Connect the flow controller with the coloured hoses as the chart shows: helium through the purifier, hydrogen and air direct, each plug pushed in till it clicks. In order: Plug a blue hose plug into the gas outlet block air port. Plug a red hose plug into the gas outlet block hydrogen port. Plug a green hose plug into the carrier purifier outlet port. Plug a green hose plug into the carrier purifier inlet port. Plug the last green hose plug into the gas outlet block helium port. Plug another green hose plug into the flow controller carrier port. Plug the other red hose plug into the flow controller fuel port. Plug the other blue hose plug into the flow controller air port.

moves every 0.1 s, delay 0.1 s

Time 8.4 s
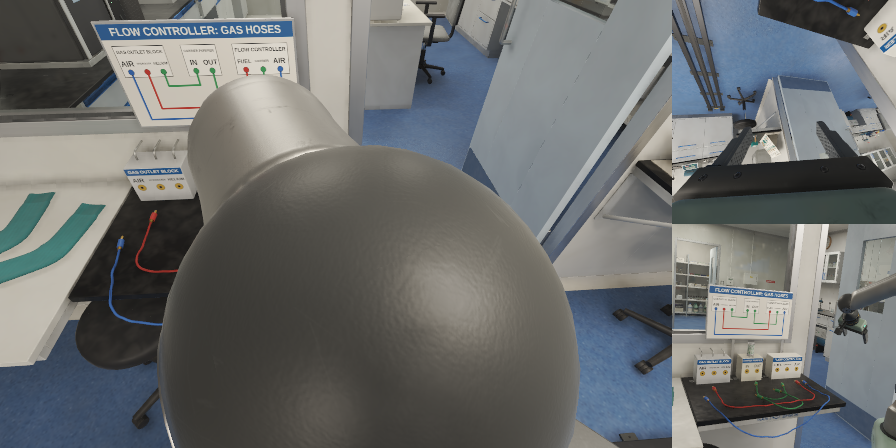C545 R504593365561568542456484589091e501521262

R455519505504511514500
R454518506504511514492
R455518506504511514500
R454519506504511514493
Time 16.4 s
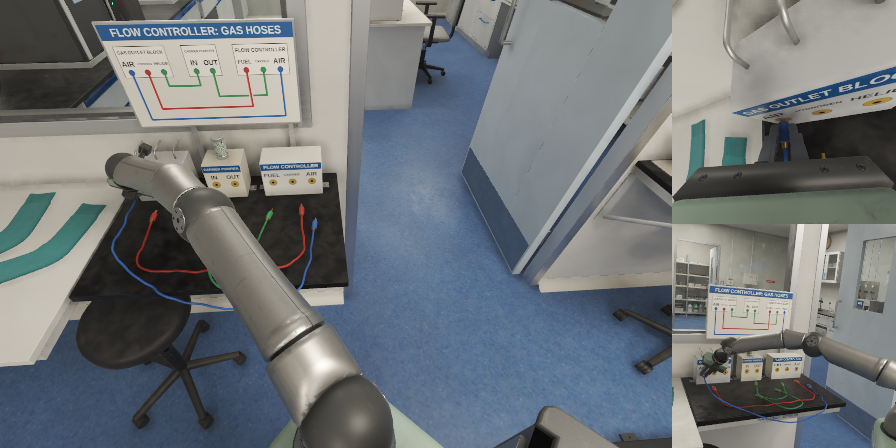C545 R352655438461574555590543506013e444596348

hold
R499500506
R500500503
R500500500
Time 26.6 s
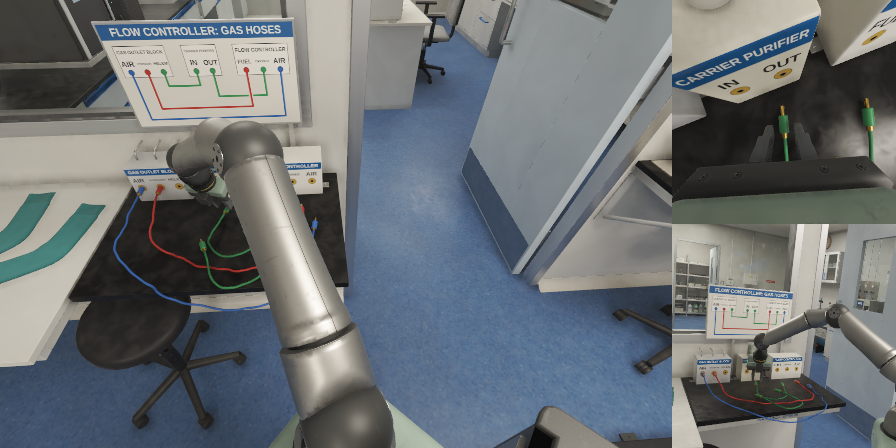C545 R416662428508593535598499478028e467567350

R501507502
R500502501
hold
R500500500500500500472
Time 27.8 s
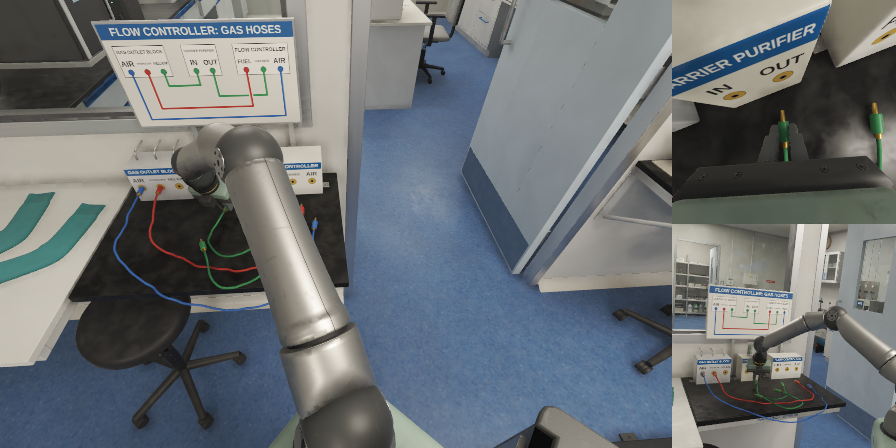C545 R417664430508593535598500478013e467569351

R508483502499488500500e518487499
R508488502500485501500
R509493502500484501500
R508495504500488500500
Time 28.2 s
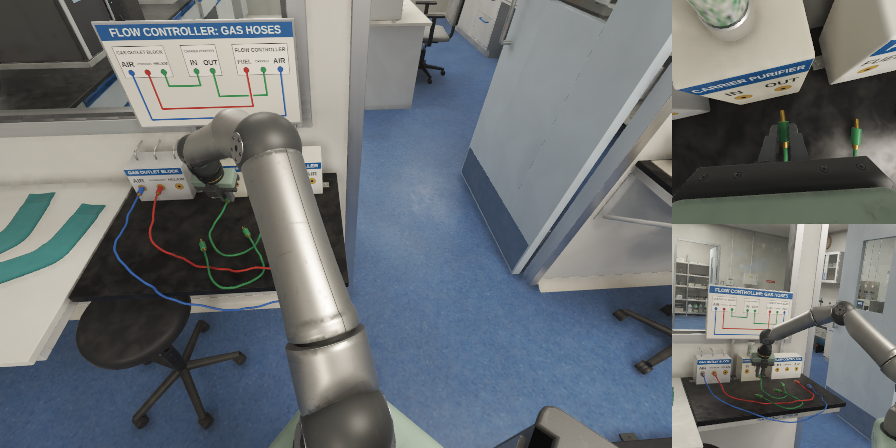C545 R420657431501593536600500497013e475564350

R506496505500493500500
R503498503
R501500501
R500500500
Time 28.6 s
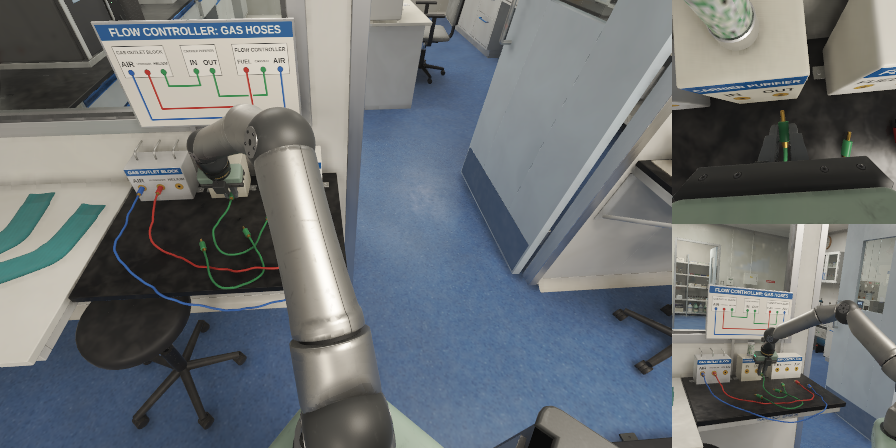C545 R422656432498593536600500506013e479562351

hold
R500500501
R500500506
R499501511
R499501512
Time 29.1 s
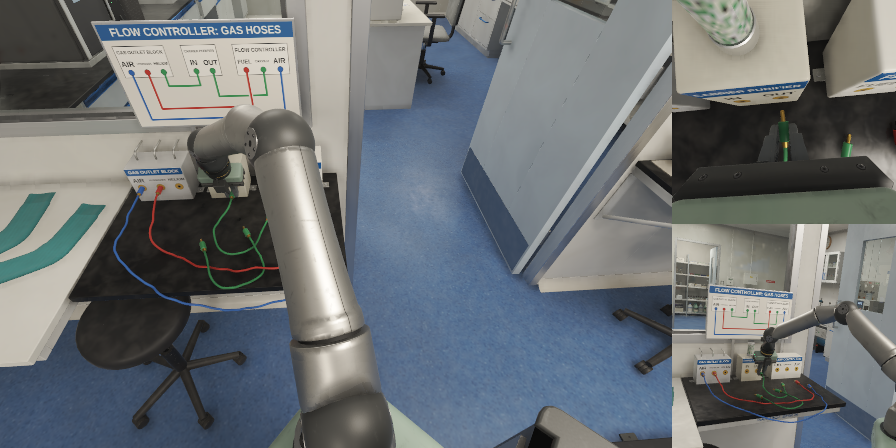C545 R422656434498593535600500506013e479563352

R499500511500499500500
R500500510
R500500510
R500500511
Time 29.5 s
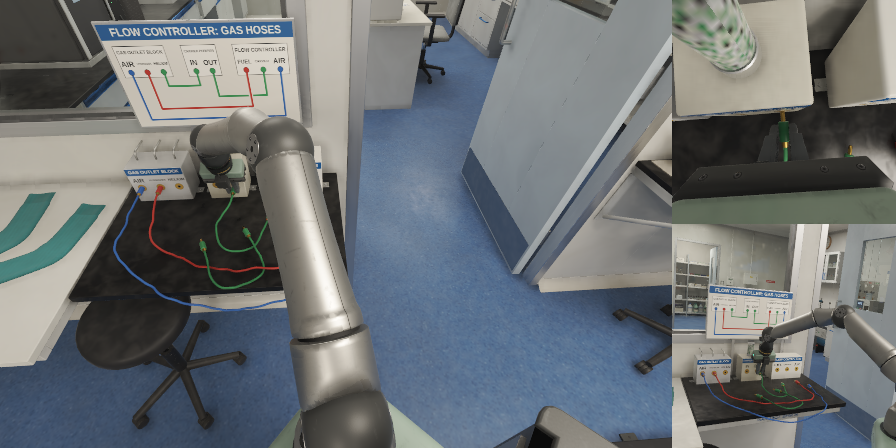C545 R422656438497594535600500507013e479567354

R500501513
R500501513
R499501515
hold
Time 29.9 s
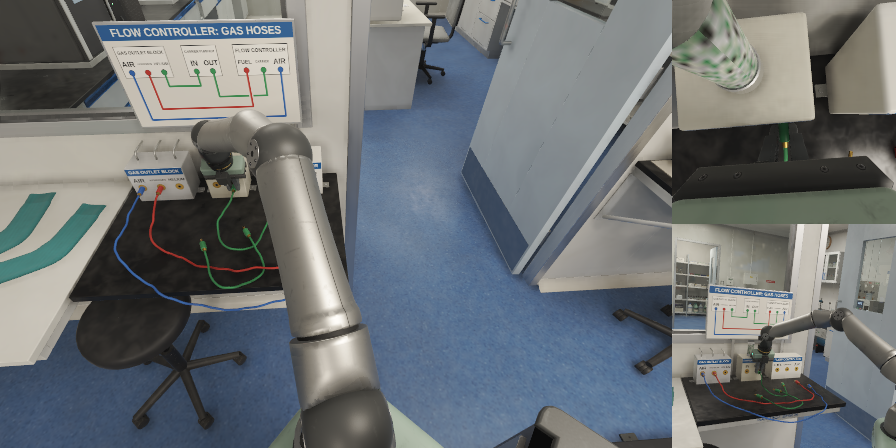C545 R422656442498594534600500507013e478571356

hold
R500501507
R500501504
R500501501
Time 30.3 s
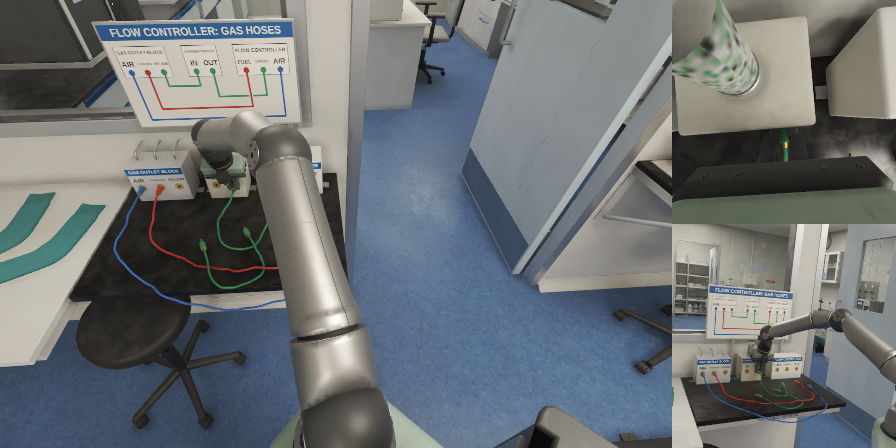C545 R422656442498594533600500507013e477572357

R501501499
hold
hold
R501500499500501499515
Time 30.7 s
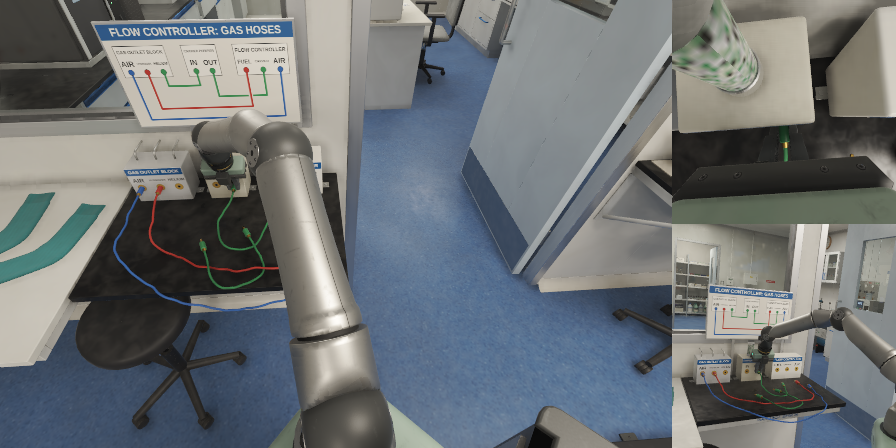C545 R422656442497593535600500507013e478570355

hold
R500500499500500500500
hold
R500499499
R500491496
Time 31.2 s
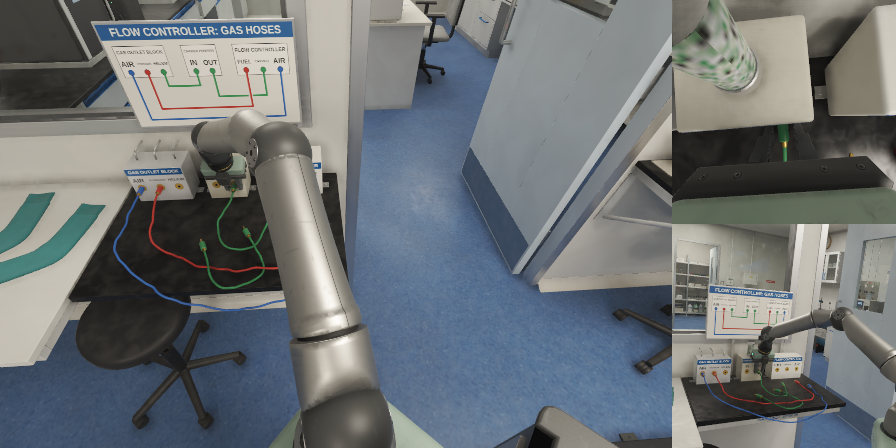C545 R422656441498593535600500507028e478570355

R501483492
R504479485500497500500
R508481478499493500500e519475488
R512487471499489500500e525473486
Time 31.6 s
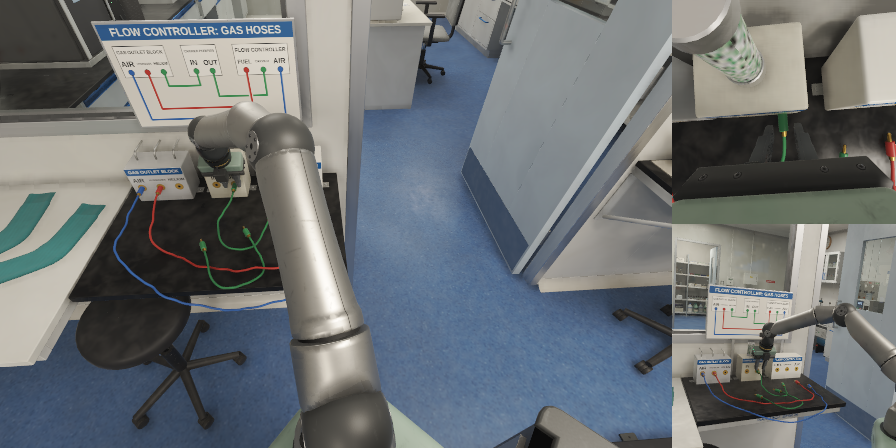C545 R423650437497593535600500509028e480564352

R514495467499486500500e526473484
R515498466499484500500e526476484
R515500467499484500500e526479485
R514502469499485500500e524483487
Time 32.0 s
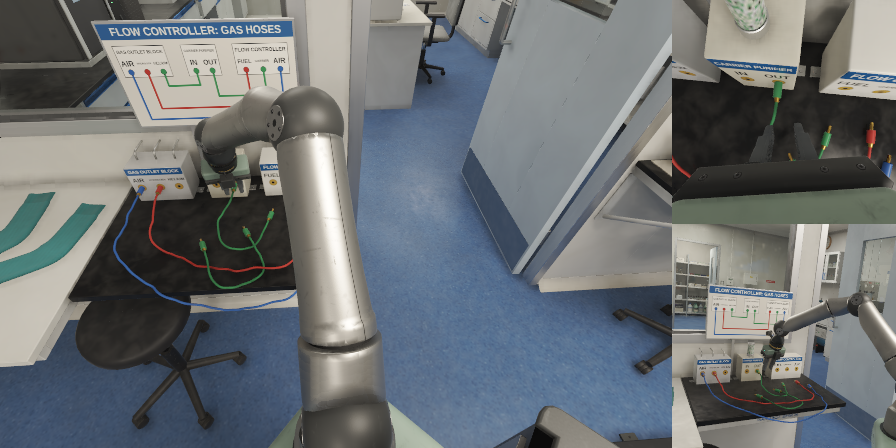C545 R429646424490594533596500529028e491552345

R514505470499486500500e522486488
R515510467499487500500e519487487
R516513466500489500500e516488487
R512512472500492500500
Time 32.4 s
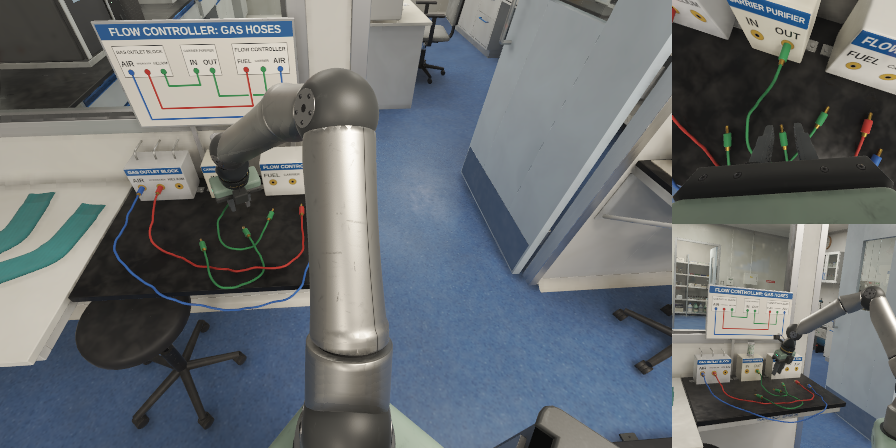C545 R435649409483594530587500549028e500545339

R509511482499495500500
R504506491499497500500
hold
hold
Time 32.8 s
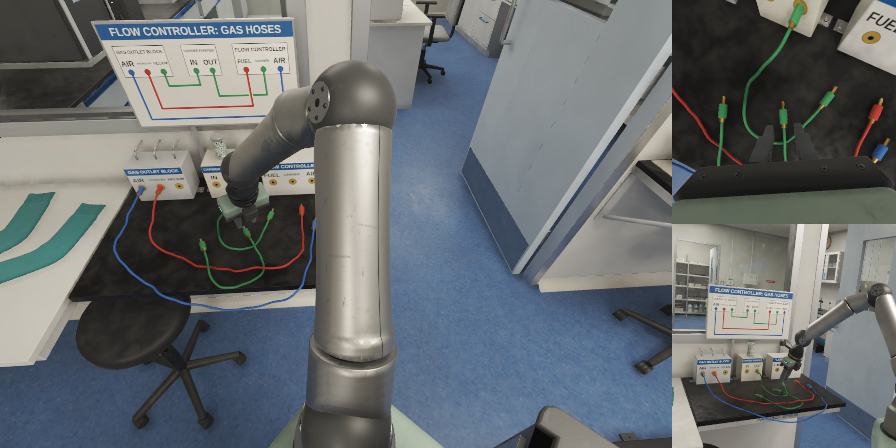C545 R439653400480594528583500556028e504542336

hold
R498510503500502499500
R495520506500503499500
R493526509500503500500
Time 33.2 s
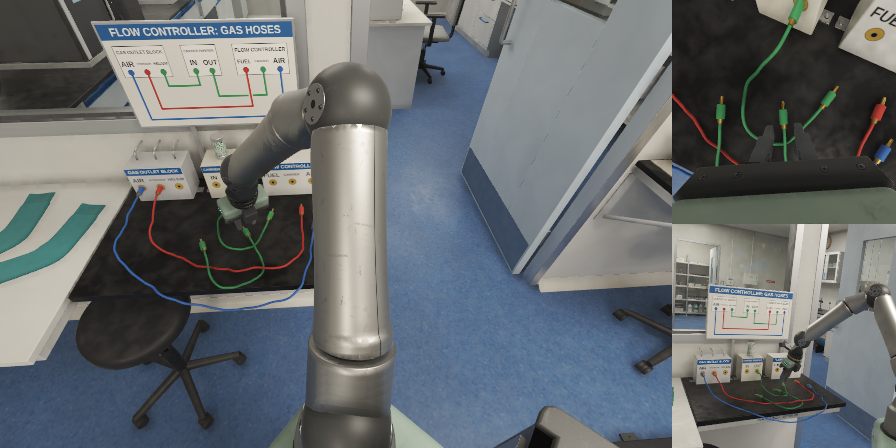C545 R439656401482594528583500555028e503543337

R494527509
R496523507500501500500
R498515505
R499507502
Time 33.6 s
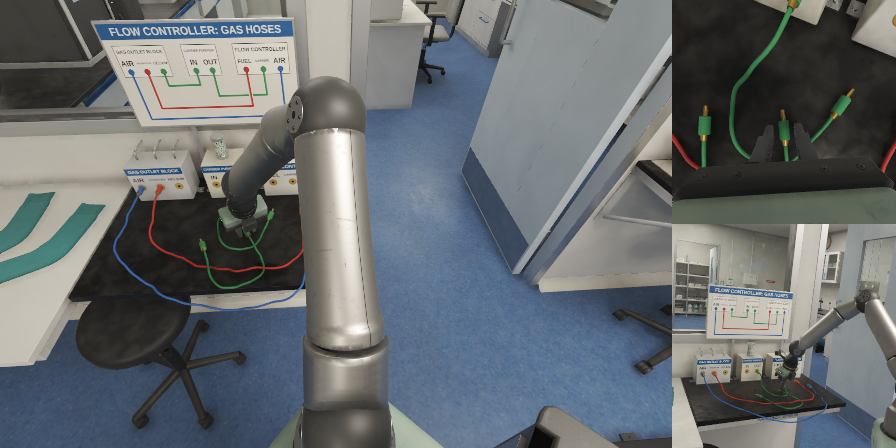C545 R436666405482594528585500553028e497549343

R499502500
hold
R500500500500500500472
hold
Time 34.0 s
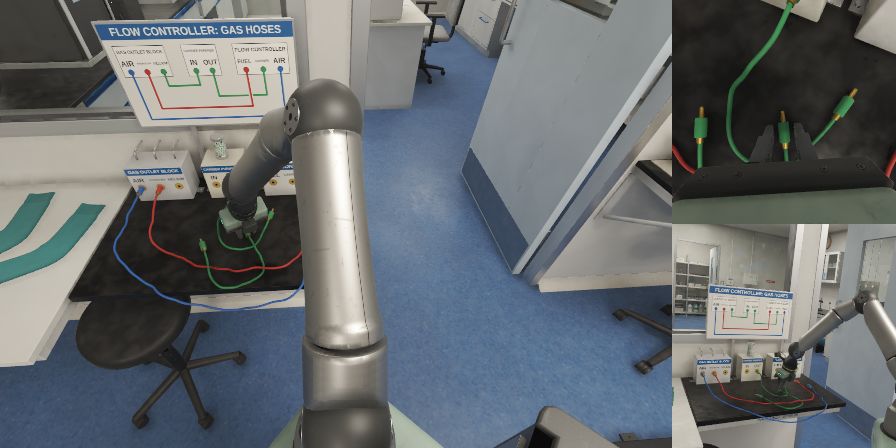C545 R436668405482594528585500553028e495550344

hold
hold
hold
hold
R500489500
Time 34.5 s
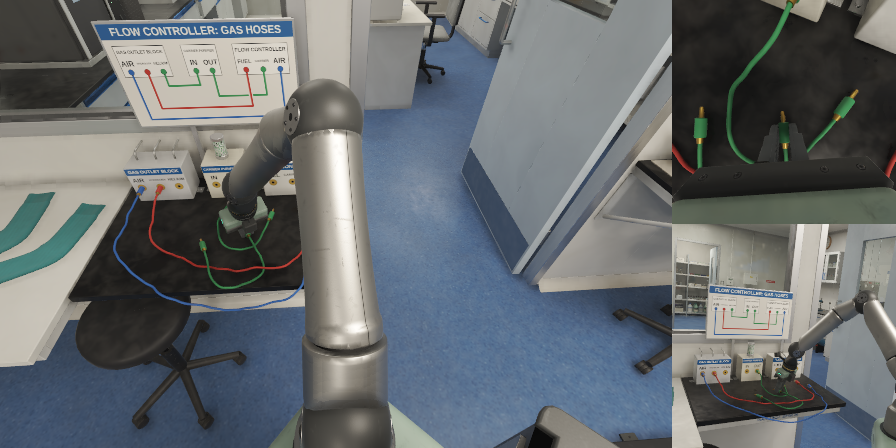C545 R436668405482594528585500553013e495550344

R499478501
R496467503e512490491
R492462506500501500500e510491492
R487469510500506500500
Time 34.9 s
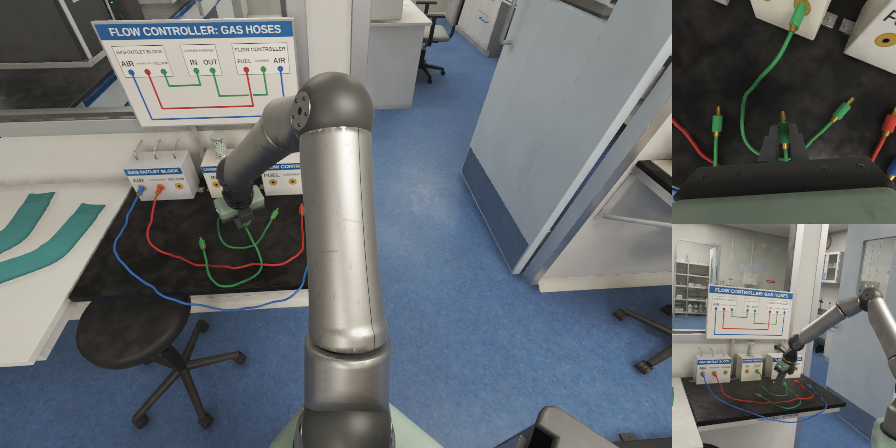C545 R435657406482594529585500553013e498547341

R482483513500511500500
R477493517500514500500
R474497520500515500500
R471500522500516500500
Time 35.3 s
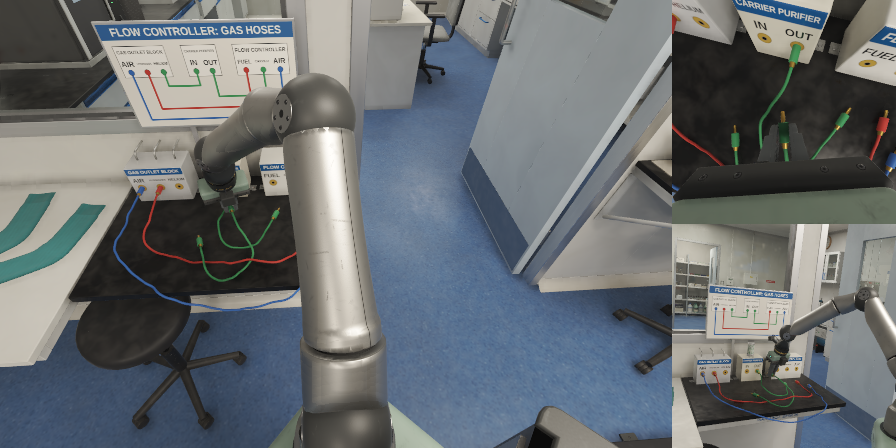C545 R426649412487594531593500537013e493547341

R471501522501516500500
R472500521501516499500e469523510
R475501520501515500500
R481507520501510500500
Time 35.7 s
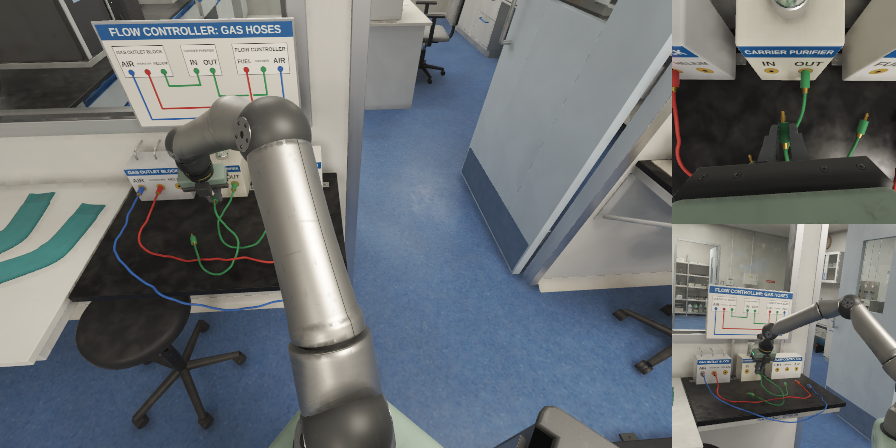C545 R415649421495594533599500517013e479556346

R487511519500505500500
R493514517
R498514513
R499508507
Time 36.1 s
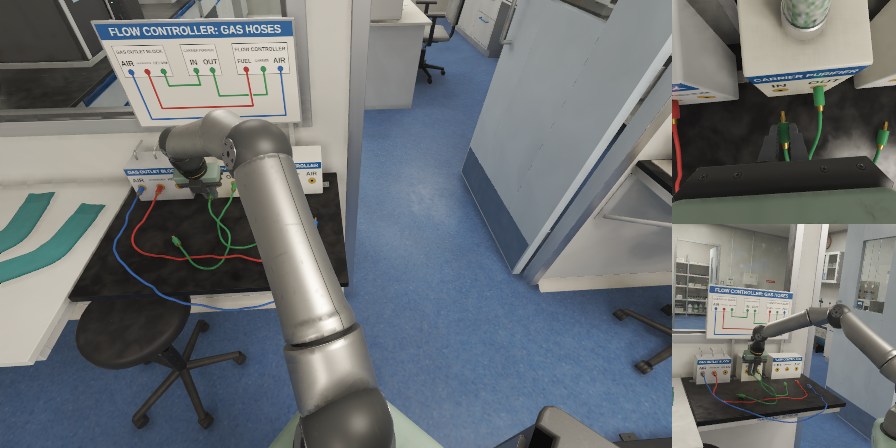C545 R409655430498594533600500506013e471567351

hold
hold
R500500500
R500500501
R500499506501500500500
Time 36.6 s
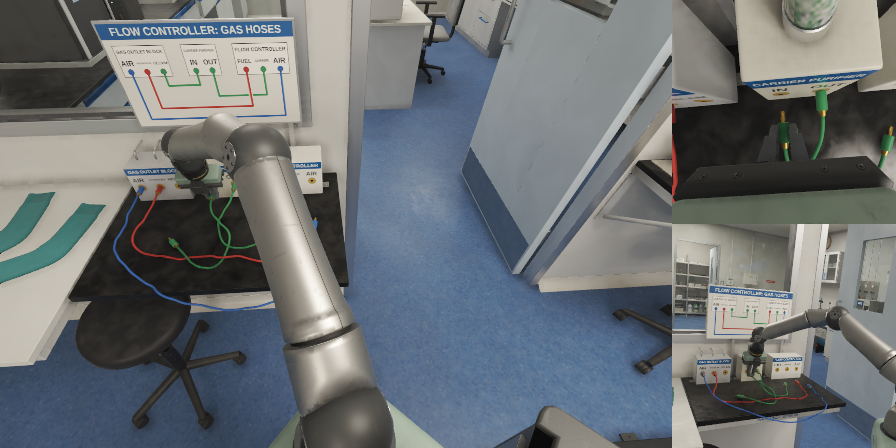C545 R408656431498594534600500507013e470569352

R499499511502500500500
R499500512502500500500
R500500511
R500500510
